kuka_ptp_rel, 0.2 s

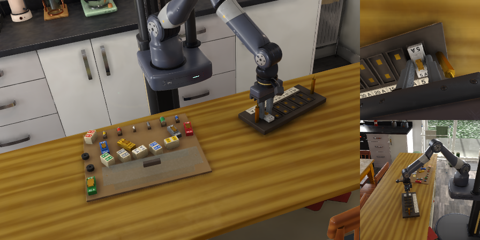R joints -23 54 71 -1 55 8, 556 214 43, 1 0 -100, 27 -96 1, 25. Torso joints 548. Base. Camera 1523 -341 823, -79 20 -58, 30 95 -9

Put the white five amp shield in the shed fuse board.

PTP_REL {A1 0.01, A2 0.18, A3 -0.34, A4 0.02, A5 0.49, A6 -0.07}
GRIP(39.8)
